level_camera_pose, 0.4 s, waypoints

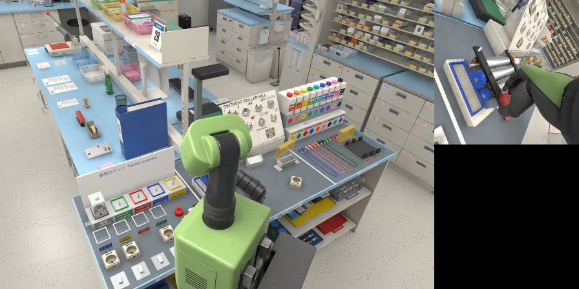R 53 1071 1177, 23 97 -12, 47 -1 88, 36, tips 15 21 124, 24 72 125, 6 72 125, -10 41 66. Base. Camera 1209, 3 58 81, 100 -5 0
R513768544523597488547499588036t500500500i500500500m500500500r500500500 B500500500

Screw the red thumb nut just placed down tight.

R513768544523597488548499588007t500511500i500489500m500491500 B500500501
